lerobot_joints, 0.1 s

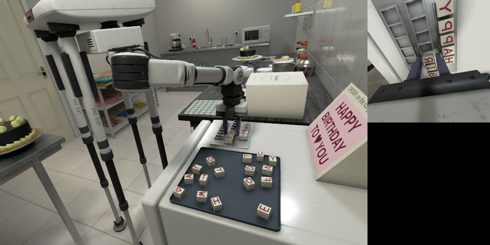R joints 33 100 -100 121 -86 77 -24, 610 180 29, -1 -1 -100, 93 36 -1, 34. Torso joints 648. Base. Camera 989 -406 409, -68 60 -42, 70 70 -12
{"j1.pos": 33.2, "j2.pos": 100.0, "j3.pos": -100.0, "j4.pos": 121.2, "j5.pos": -86.0, "j6.pos": 76.9, "j7.pos": -24.4, "grip.pos": 31, "t1.pos": 647.9, "forward.pos": 0.0, "left.pos": 0.0, "turn_left.pos": 0.0}

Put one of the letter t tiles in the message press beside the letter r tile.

{"j1.pos": 33.3, "j2.pos": 100.1, "j3.pos": -99.5, "j4.pos": 121.3, "j5.pos": -85.7, "j6.pos": 77.3, "j7.pos": -24.5, "grip.pos": 36, "t1.pos": 647.9, "forward.pos": 0.0, "left.pos": 0.0, "turn_left.pos": 0.0}
